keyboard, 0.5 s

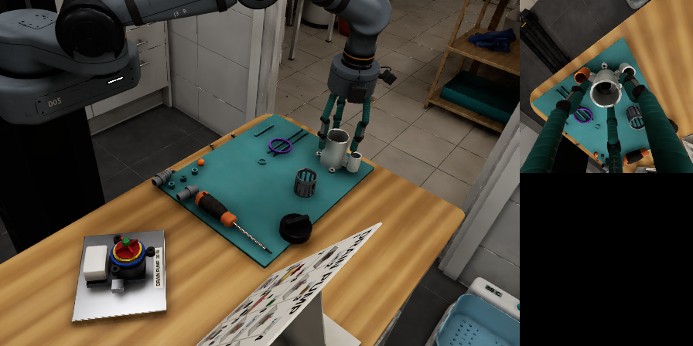R 233 593 822, 0 100 1, 85 0 -53, 70. Base. Camera 672, 5 65 75, 100 -8 0

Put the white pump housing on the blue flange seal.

> x17
